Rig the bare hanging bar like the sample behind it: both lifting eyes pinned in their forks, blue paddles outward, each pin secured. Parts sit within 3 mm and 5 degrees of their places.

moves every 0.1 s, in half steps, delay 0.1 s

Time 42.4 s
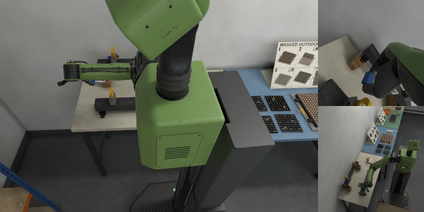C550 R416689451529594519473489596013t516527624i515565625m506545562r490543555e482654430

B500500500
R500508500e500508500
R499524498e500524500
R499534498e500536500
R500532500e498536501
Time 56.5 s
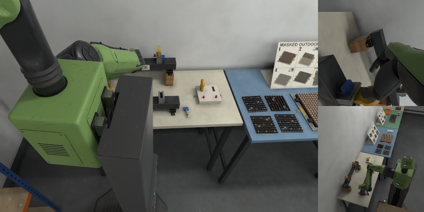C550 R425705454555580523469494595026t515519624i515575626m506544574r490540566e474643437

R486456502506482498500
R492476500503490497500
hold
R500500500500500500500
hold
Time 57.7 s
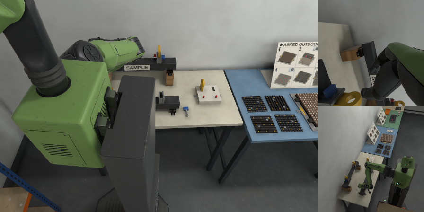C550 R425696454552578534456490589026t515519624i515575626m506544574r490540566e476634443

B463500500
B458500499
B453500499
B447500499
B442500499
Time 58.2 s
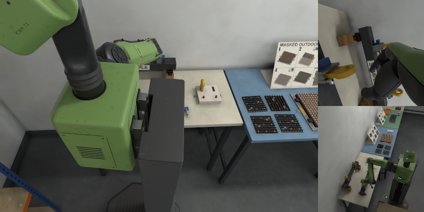C550 R446696453552578534457490590026t515519624i515575626m506544574r490540566e496634441

B438500499
B435500498
B432500498
B430500498
B427500498
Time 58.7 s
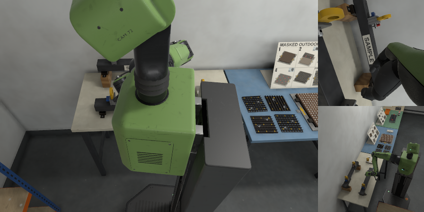C550 R480696450553578534457490590026t515519624i515575626m506544574r490540566e530634438

B426500498
B426500498
B426500498
B426500498
B428500499
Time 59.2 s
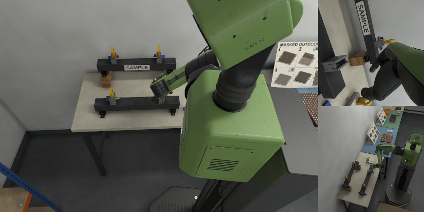C550 R520696447553578533458490590026t515519624i515575626m506544574r490540566e570634435

B430500499
B432500498
B435500498
B439500498
B443500499
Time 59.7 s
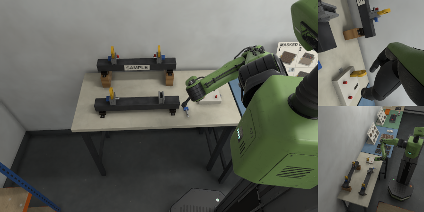C550 R557696443553578533458490590026t515519624i515575626m506544574r490540566e607634431

B448500499
B454500499
B459500499
B465500499
B471500499
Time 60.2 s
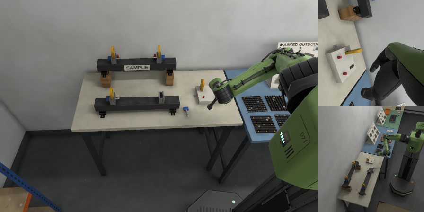C550 R585696440553578533459490590026t515519624i515575626m506544574r490540566e634634428

B477500499
B484500500
B491500500
B497500497
B499500486
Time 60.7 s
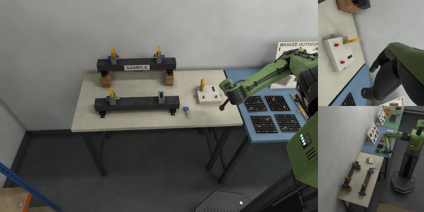C550 R596696439553578533459490591026t515519624i515575626m506544574r490540566e645634427

B500500470
R504500499 B500500453
B500500440
B500500433
R502500499 B500500433
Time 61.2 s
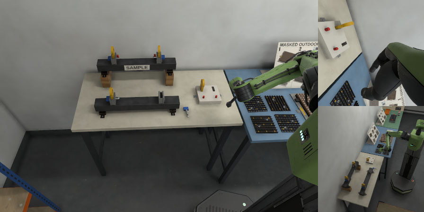C550 R612696442557578526471490595026t515519624i515575626m506544574r490540566e660634424

B500500438
B500500449
B500500464
R498498501 B500500482
R496498501
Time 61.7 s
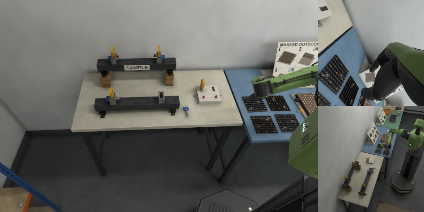C550 R640696443561578514491490599026t515519624i515575626m506544574r490540566e682634415

hold
hold
R500500500
hold
hold
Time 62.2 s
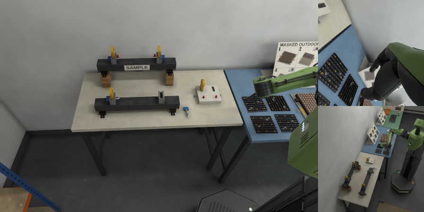C550 R640696443561578513491490599026t515519624i515575626m506544574r490540566e683634415

R482510511500502508500
R464520525501506518500
R448530538503508526500
R442538544503510532500
R439542547504512534500
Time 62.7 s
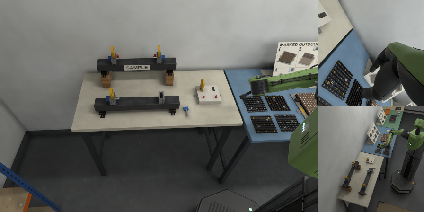C550 R633700448552584512496488599026t515519624i515575626m506544574r490540566e680639413

R439540547504512534500
R439540547504512536500
R441540546504512536500
R441538546502512535500
R439536547502512535500
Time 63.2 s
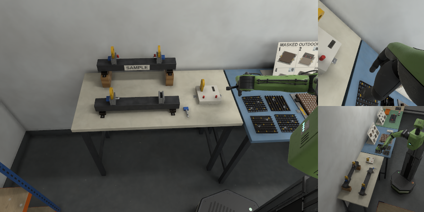C550 R616711460525597509512487598026t515519624i515575626m506544574r490540566e671651410

R439536547502512537500
R442534544502512535500
R452528535502510529500
R464520527502508522500
R482510516501504512500
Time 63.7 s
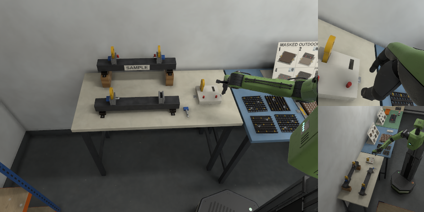C550 R599721471496600509526492596026t515519624i515575626m506544574r490540566e659659408

hold
hold
hold
hold
R495516497496500501500t500504500i500495500
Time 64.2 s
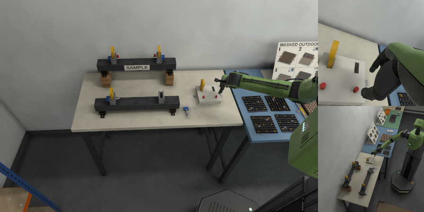C550 R597722473491599510528493596026t515519624i515575626m506544574r490540566e657660408

R491534496495498504500t500505500i500494500
R491546496493498504500i500494500
R494550500492498502500t500504500i500495500
R498546499494498502500t500504500
R498534501497498503500
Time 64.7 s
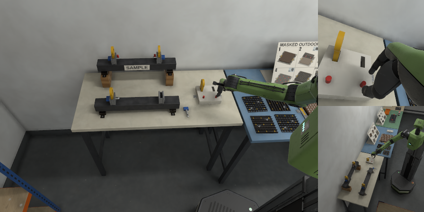C550 R595731473489599505527498596017t515523624i515568626m506544574r490540566e653664406

R501522502i500496499
R500514500498498501500t500508498i501490497m500500498r500500498
Rt500501500i499500500m499500500r500500501
R500500500500500500500i499503501m500500501r500500501
hold
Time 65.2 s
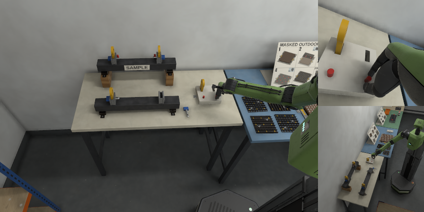C550 R595737473488599502525501597007t515530623i516560624m506544573r490540565e651665404

Ri500502500
Rt500504500i501495500
Rt500505500
Ri501495500
Rt499504500i500494500
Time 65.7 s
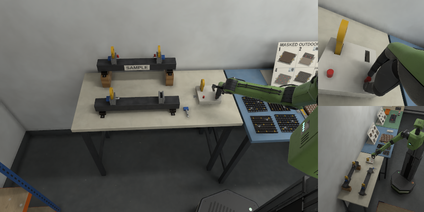C550 R595737473488599502526501597005t515532624i516560626m506544575r490540566e651665405

Rt500504500i500495500
Rt500504500i500494500
Rt500502499i501495498
Rt501508497i502489496m500500498r500500498
Rt502515495i503484493m500500497r500500497
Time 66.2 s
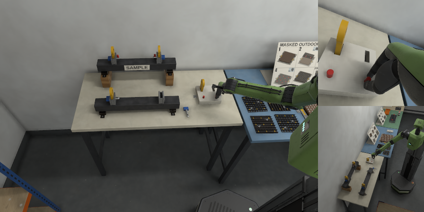C550 R595737473488599502526501597002t515533624i516556626m506544574r490541566e651665405

Rt502518494i503483493m500500497
R499500498m500500497r500500497
Rm500500497r500500497
Rm500500497
Rm500500497r500500497
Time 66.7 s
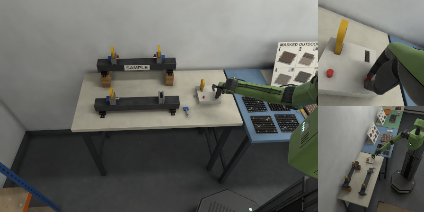C550 R595737473488599502526501597000t515535624i516556625m507544569r490541561e651665405

hold
R499496498500502500500m500500497r500501497
R500478500502508499500
R497456503501514498500t502514495i503486494m500500497r500501498
R488436522505518494500t501509497i501491497m500500497r500501498
R479422543504516493500t501508498i501492498m500501498
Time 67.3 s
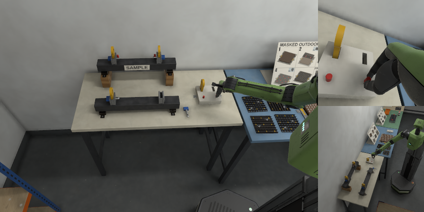C550 R595733473489599504531500595000t515534624i516556625m507544565r490542557e651664406

R475420557504512491500t501510497i501490497r500501499
R475424564501510489500i502489496m500501499
R476424567500508492500
R480422566500508494500
R481422564499508496500
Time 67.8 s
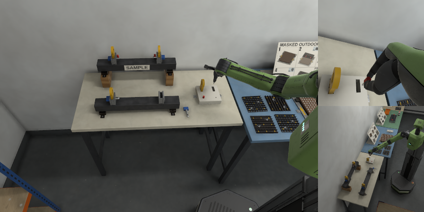C550 R588712488497600507541495591001t515534624i516556626m507545563r490543556e639659416

R482422561498508499500
R485434550498506501500
R490450536
R497472518500502500500
R502488506
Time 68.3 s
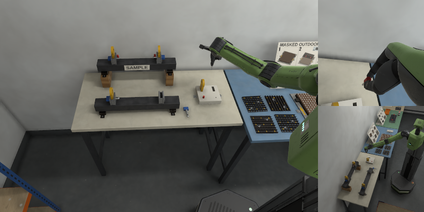C550 R584695502499600506547495588001t515534624i516556626m507545563r490543556e626650424

hold
hold
hold
B500500507
B500500520
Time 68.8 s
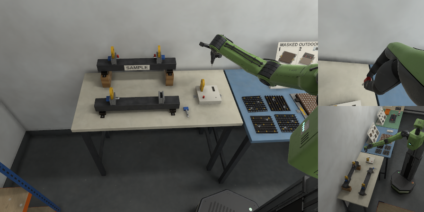C550 R584693503499600506547495588001t515534624i516556626m507545563r490543556e626649425

R498500499 B500500535
R495500497 B500500548
R495500497 B500500559
B500500567
R498498499 B500500572
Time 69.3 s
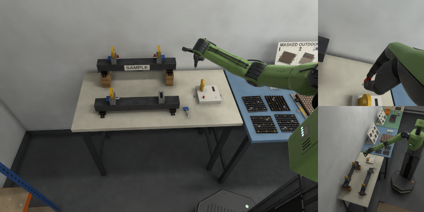C550 R553694493498600505532496595001t515534624i516556626m507545563r490543556e610649423

R499498498500498500500 B500500575
B500500574
B500500572
B500500565
B500500556
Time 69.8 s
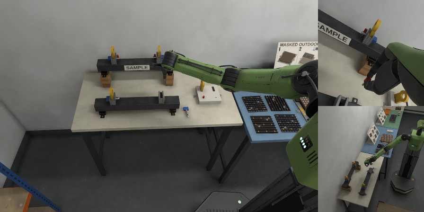C550 R508693466497600505505496600001t515534624i516556626m507545563r490543556e581649414

B500500544
R502500501 B500500531
B500500516
R503500503501502502500 B503500505
B514500498
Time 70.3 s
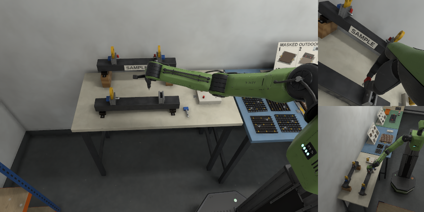C550 R490693450496600504493495600001t515534624i516556626m507545563r490543556e567649407

B528500496
B541500495
R487506498499500498500 B552500494
B559500493
B560499492
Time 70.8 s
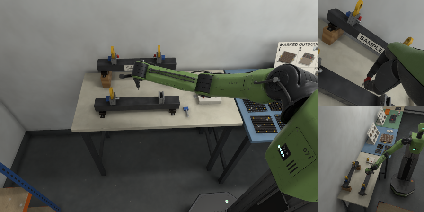C550 R473693451496600505495495600001t515534624i516556626m507545563r490543556e552649406

B558499492
B553500494
R502498499t502510497i501490497 B544500497
B531500497
B516500498
